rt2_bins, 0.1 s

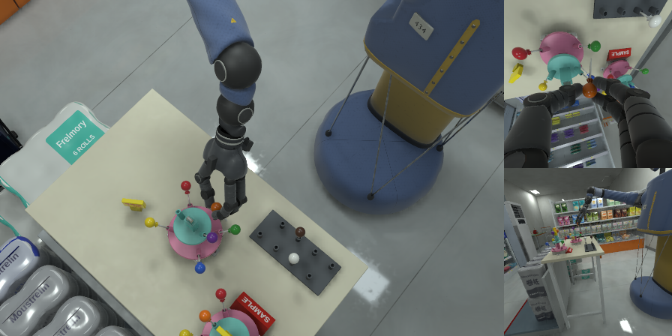R 823 -138 1082, 54 23 -81, 1 96 28, 14, tips 0 -19 176, 15 18 178, -15 17 178. Base. Camera 1018 132 2260, -26 -21 -94, -66 75 1

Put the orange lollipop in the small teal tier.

0 135 110 131 132 130 122 255 128 128 128 128 128 128 128 128 128 128 128 128
